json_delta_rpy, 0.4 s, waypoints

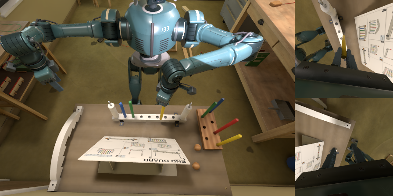R 387 -413 330, -1 0 -100, -87 -50 1, 48. L 442 63 280, 0 0 -100, 87 -50 0, 15. Base. Camera 726 -16 807, -50 0 -87, -2 100 1

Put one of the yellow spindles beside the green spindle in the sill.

{"right": {"position": {"x": 0.0, "y": 0.0, "z": -0.1}}, "left": {"position": {"x": -18.7, "y": -92.4, "z": 0.1}, "rotation": {"roll": -0.1, "pitch": 0.7, "yaw": -0.1}, "grip": 0.00}, "base": {"forward": -0.5, "left": -0.1, "turn_left": 0.0}}
